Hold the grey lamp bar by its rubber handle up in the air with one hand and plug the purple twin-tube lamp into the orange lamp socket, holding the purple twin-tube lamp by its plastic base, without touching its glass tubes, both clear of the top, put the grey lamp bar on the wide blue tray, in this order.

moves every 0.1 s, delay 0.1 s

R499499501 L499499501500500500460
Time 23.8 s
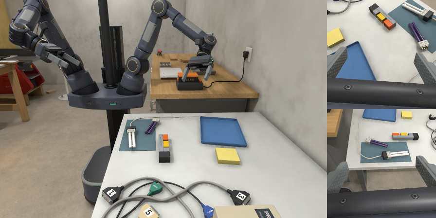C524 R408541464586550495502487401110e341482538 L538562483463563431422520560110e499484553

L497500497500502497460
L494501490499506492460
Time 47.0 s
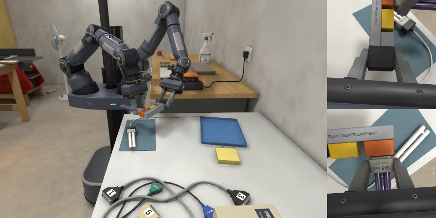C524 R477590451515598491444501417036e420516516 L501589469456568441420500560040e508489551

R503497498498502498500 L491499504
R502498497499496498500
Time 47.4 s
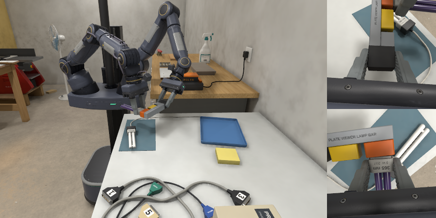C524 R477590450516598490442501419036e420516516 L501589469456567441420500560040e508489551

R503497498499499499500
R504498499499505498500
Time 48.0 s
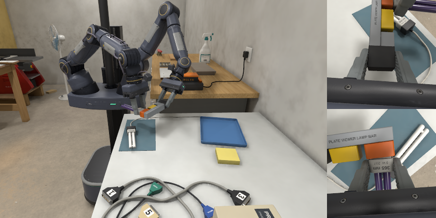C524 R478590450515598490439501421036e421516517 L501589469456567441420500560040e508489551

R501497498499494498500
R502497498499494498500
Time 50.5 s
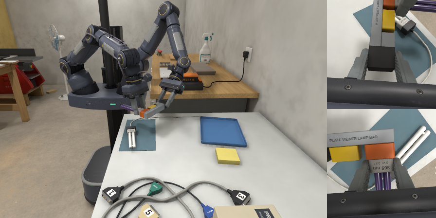C524 R478590450516598492443502418036e420517515 L501589469456568441419500559039e508489551

R503498498499504498500 L491499505500508502500
R502498498499501498500
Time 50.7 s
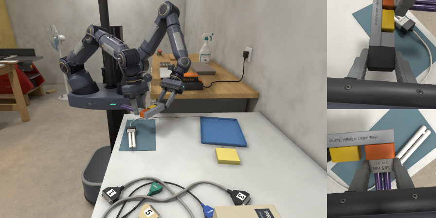C524 R478590450516598492442502419036e420517515 L501589469456568441420500560040e508489551

R502498497499498498500 L491499505
R502497497499496497500
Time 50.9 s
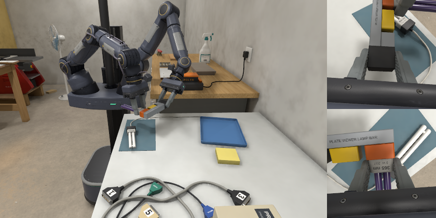C524 R478590450516598492442503419036e420517515 L501589469456568441420500560040e508489551

R502497498499496498500
R502497499499499498500 L492499505500508501500
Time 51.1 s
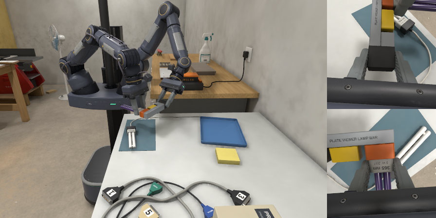C524 R478590450516598492444503417036e420517515 L501589469455568441420500560040e508489551

R502498499499503498500
L492499504
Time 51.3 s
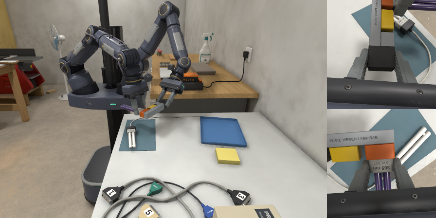C524 R478590450516598492444503417036e420517515 L501589469455567441420500560040e508489551

R502497498499500498500
hold
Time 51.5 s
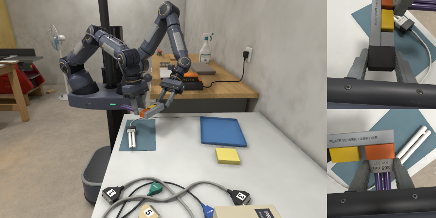C524 R478590450516598492443503418036e420517515 L501589469455568442421500561040e508489551

hold
R502498499 L494499503500504501500e506504501
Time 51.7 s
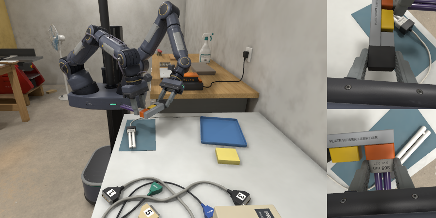C524 R478590450516598492443502418036e420517515 L501589469455567441421500561040e508489551

R501498499500500498500 L496500501500501501500
R500498501500501499500 L499499500500499501500
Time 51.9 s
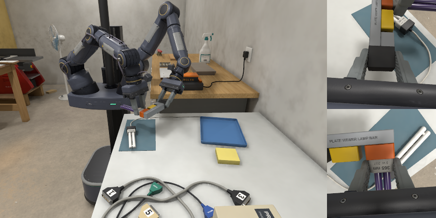C524 R478590450516598492444502417036e420517515 L501589469456567441420500560040e508489552

L500499499500497500500
R499497502 L500499500500497500500
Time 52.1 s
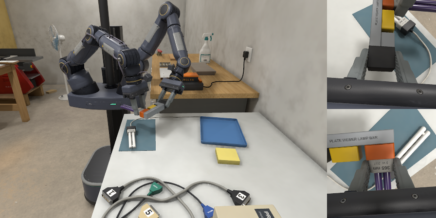C524 R478590450516598492443502418036e420517515 L501589469456567440419500559040e509490552

hold
R499498501 L499500501500500500500
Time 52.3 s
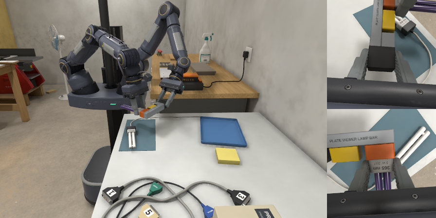C524 R478590450516598491443502418036e420517515 L501589469457567440419500558039e508489552

R500499501 L499500501500501500500
hold
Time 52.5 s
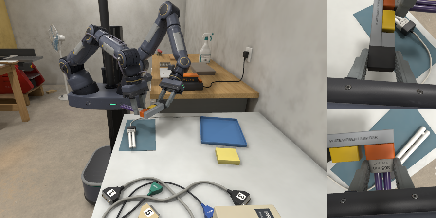C524 R478590450516598491443502418036e420517515 L501589469456567440419500558039e509489552

hold
R499498501501500499524
hold
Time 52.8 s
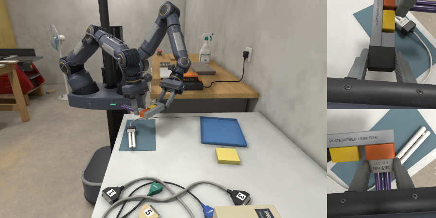C524 R478590450516598492443502418036e420517515 L501589469456567440419500558039e509490552

R500498501500500499500
hold
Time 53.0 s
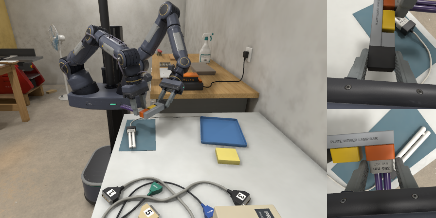C524 R478590450516598492443503418050e420517515 L501589469456567440419499559039e509490552

L499498501
hold
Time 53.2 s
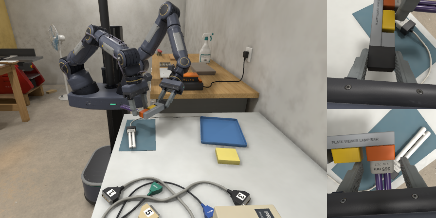C524 R478590450517598492443503418060e420517515 L501589469456567441419500559039e509490552

R498497501
R494483503
R488469506 L500499501499499500500
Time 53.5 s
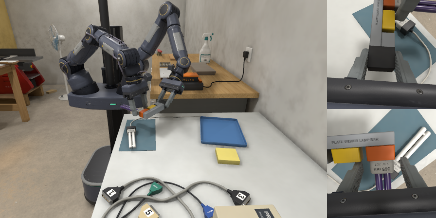C524 R478589450517598492443503418060e420517515 L501589469456567441419500559039e509490552

R477467508 L506499501499494500500
R467471508 L513500501500488500500
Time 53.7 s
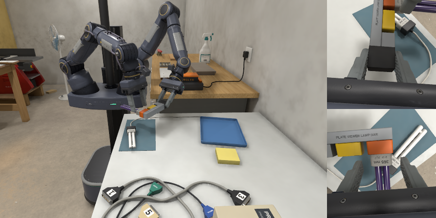C524 R476583451517598492443503418060e418513517 L501589469457567440419500559039e509490552

R460477506 L517500501500484500500
R456481505 L520500501499482500500
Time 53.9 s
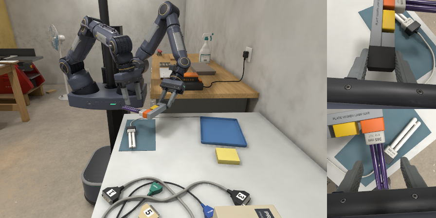C524 R469577453517598492443503418060e413505520 L504589469462567437414500551039e508489553

R456484506 L520501502499482500500
R458484506 L521501502499483500500
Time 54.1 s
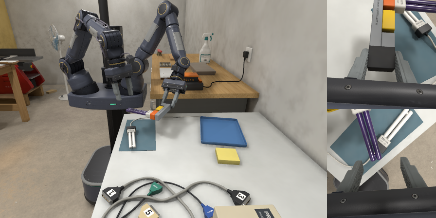C524 R459573453517598492443503418060e407499522 L508590469471567432408500539039e506488554

R461485506 L521501502499483500500
R467488505 L521500502500482500500
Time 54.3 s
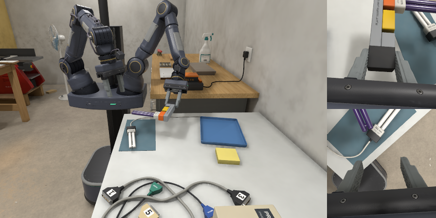C524 R451569454517598492443503418060e401494525 L513590469480567428404500527039e506488554

R480492503 L521500502500482500500
R492497502 L521501502499482500500
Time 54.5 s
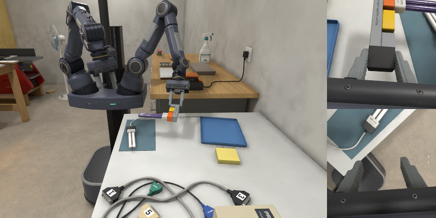C524 R443567455517598492443503418060e396490527 L518591469490567426401500513039e505487555

L521501503499482500500
L520500504499482500500
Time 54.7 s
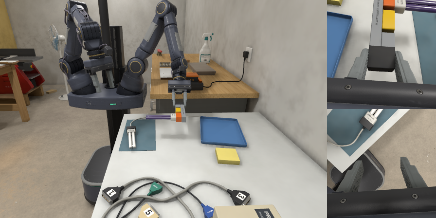C524 R441566456517598492443503418060e395490527 L522591470500567426400500500039e505487555

L520500503499482500500
L521500503499482500500
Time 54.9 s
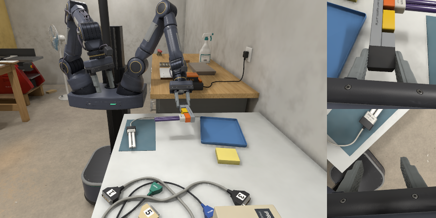C524 R442566456517598492443503418060e395490527 L527591470510567426401500486039e505487555

L521500504499482500500
L520501504500483500500
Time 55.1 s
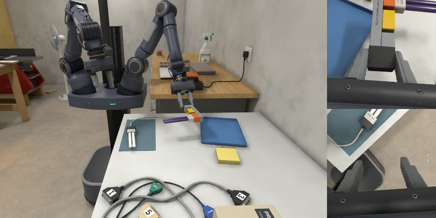C524 R442566456517598492443503418060e395490527 L532592471520567428404500473039e505487553

R499499501 L514501504500487500500e495499487
L510500503499490500500e492497485
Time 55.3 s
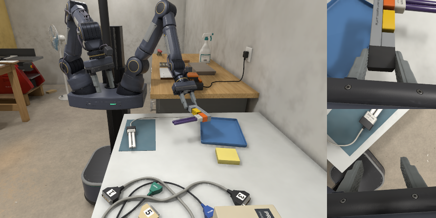C524 R442566456517598492443503418060e395490527 L536593471529567432408500461039e504487551

L508499502499492500500e491497485
R499499501 L507500502500493500500e490497483
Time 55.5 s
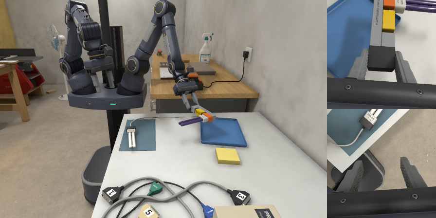C524 R442566456517598492443503418060e395490527 L539593472534567434411499454039e502486548

L508499502500493500500e487497481
L509500503499492500500e484498476
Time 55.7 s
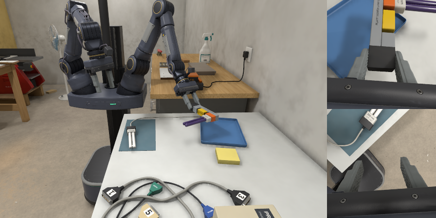C524 R442566456517598492443503418060e395490527 L540593472537567436414499449039e500486544

L510499503499490499500e480498472
L510499503500490499500e479499472
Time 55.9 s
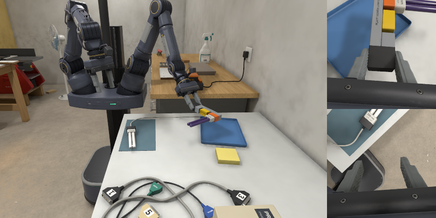C524 R442566456517598492443503418060e395490527 L543594473541567438417499444039e497485540

L512499503500489499500e477501469
L516501505500486500500e472506461
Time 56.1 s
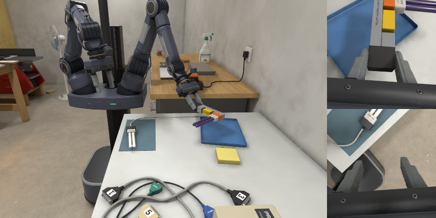C524 R442566455517598492443503418060e395489527 L545594473546567442422499438039e492485534

L519501505499483500500e467511454
L520502505499482499500e466516452
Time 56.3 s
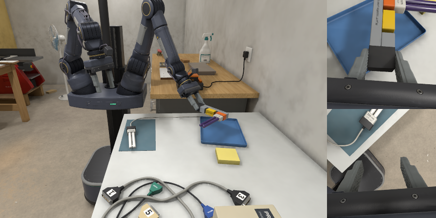C524 R442566456517598492443503418060e395490527 L548594474551567447428499430039e487486526

L519504506500483499500e470521454
L517509506500484499500e474527454
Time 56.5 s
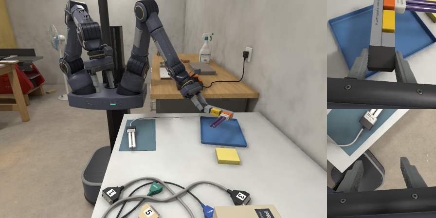C524 R442566455517598492443503418060e395490527 L553595475558567454438499421039e479489516

L514515504499487499500e481531457
L508522503500492499500e488534461
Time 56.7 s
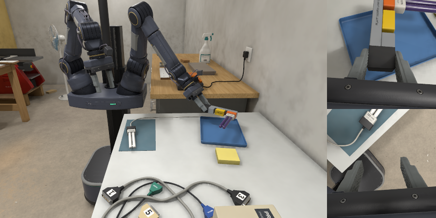C524 R442566455517598492443503418060e395489527 L557597476563567461448499414039e474494506

L502522502e494529470
L499513502
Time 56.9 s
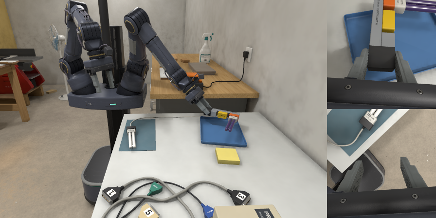C524 R442566455517598492443503418060e395490527 L559602476566567466454500411039e471501498

L498503502499500500500
hold
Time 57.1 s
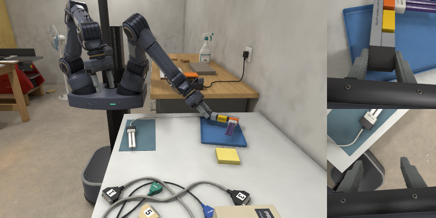C524 R442566455517598492443503418060e395489527 L559605476566567466455500411039e471505494

L499498501
hold
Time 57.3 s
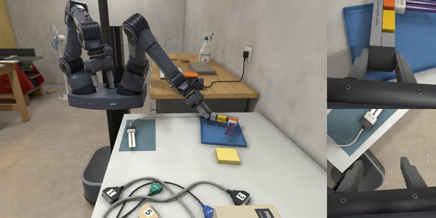C524 R442566456517598492443503418060e395489527 L559606476566567466455499411039e471505494

L500498501500500499500
L499498500
hold
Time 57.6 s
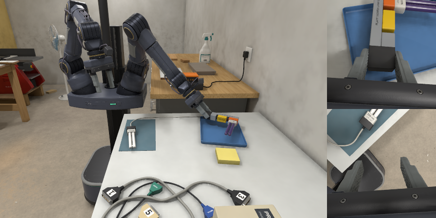C524 R442566456517598492443503418060e395489527 L559605476566567466455499411039e471505494

hold
L500505501e496511491
